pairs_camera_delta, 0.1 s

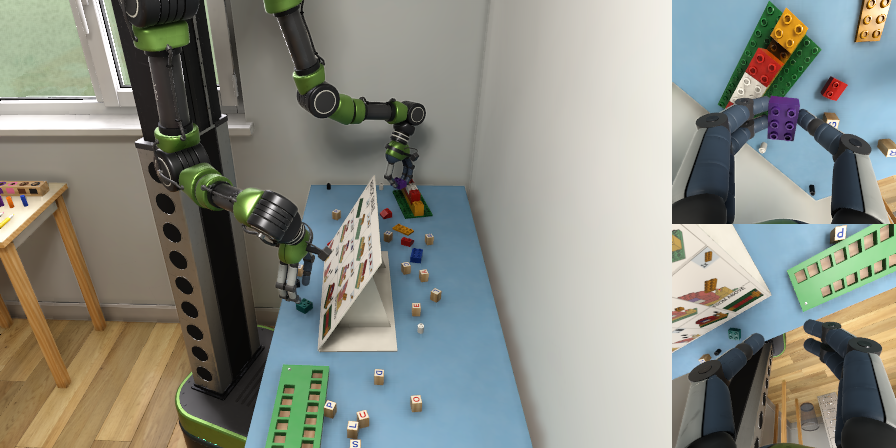R -80 139 1178, 4 85 53, -41 49 -77, 43, tips 0 -31 145, 12 30 147, -12 30 147. L 217 -144 1838, 13 83 55, -77 43 -47, 25, tips 0 20 144, 12 -22 147, -12 -22 146. Base. Camera 1693, -3 -85 -53

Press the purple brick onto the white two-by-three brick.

R: position x=+0 y=+0 z=+0 grip=+1 thumb thumb_x=+0 thumb_y=+0 thumb_z=+0 index index_x=+0 index_y=+1 index_z=+0 middle middle_x=+0 middle_y=+1 middle_z=+0 | L: position x=+26 y=-18 z=+1 rotation rx=+3.6 ry=+19.4 rz=+12.1 grip=-15 thumb thumb_x=+0 thumb_y=-30 thumb_z=-15 index index_x=+0 index_y=+29 index_z=-13 middle middle_x=+0 middle_y=+27 middle_z=-11 | base forward=+0 left=+0 turn_left=+0.0
